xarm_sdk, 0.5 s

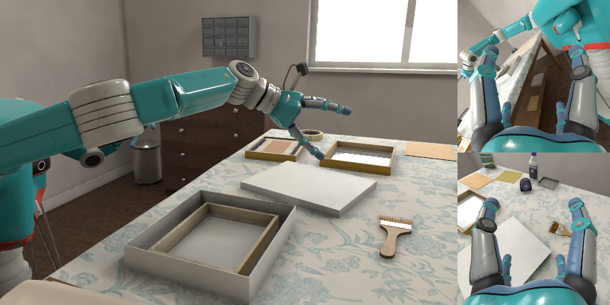R 751 -391 185, 85 -25 -47, -52 -59 -62, 126, tips 0 -73 123, 72 0 123, 0 72 123, -72 0 123. L 405 197 104, -42 -90 -7, -91 41 10, 126, tips 0 73 123, 73 0 123, 0 -73 123, -73 0 123. Camera 284 -1045 361, 34 90 -28, 94 -35 -1
right.set_servo_cartesian([750.9, -390.6, 185.2, -127.1, -39.0, -80.8])
right.set_gripper_position(850)
right.move_thumb(0.0, -72.6, 123.2)
right.move_index(72.4, 0.0, 123.3)
right.move_middle(0.0, 72.4, 123.3)
right.move_ring(-72.4, 0.0, 123.3)
left.set_servo_cartesian([404.8, 197.4, 104.4, 126.5, -83.0, -61.3])
left.set_gripper_position(850)
left.move_thumb(0.0, 72.7, 123.1)
left.move_index(72.8, 0.0, 123.1)
left.move_middle(0.0, -72.8, 123.1)
left.move_ring(-72.8, 0.0, 123.1)

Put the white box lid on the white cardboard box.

right.set_servo_cartesian([750.6, -391.0, 143.8, -127.1, -39.0, -80.8])
right.move_thumb(0.0, -72.5, 123.2)
right.move_middle(0.0, 72.3, 123.3)
right.move_ring(-72.3, 0.0, 123.3)
left.set_servo_cartesian([404.4, 197.3, 62.1, 126.8, -83.0, -61.6])
